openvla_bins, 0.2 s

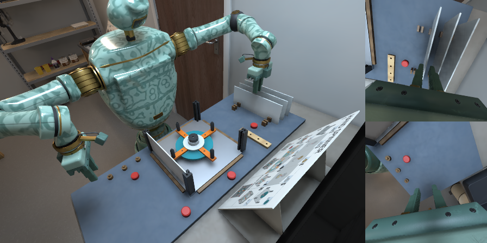R -276 157 574, 14 75 65, 31 59 -75, 30. L 347 -150 866, 13 75 64, 78 -48 40, 15. Base. Camera 1452, -13 -75 -65

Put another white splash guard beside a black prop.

128 128 128 128 128 128 70 129 129 130 128 128 128 35 128 128 128
